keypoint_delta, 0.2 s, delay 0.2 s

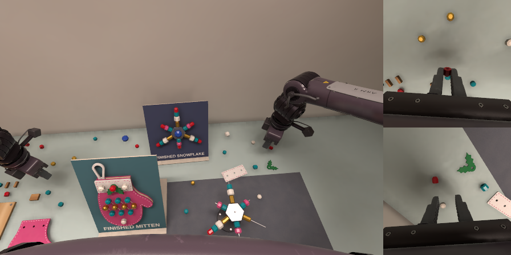R 299 636 384, 0 100 0, -50 0 -87, 30. L -516 635 248, 0 100 0, 93 0 -36, 13. Base. Head 2 54. Camera 1507, 0 82 58, 100 0 0

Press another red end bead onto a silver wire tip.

R531511505 L559482518487501504513501498 B500500500
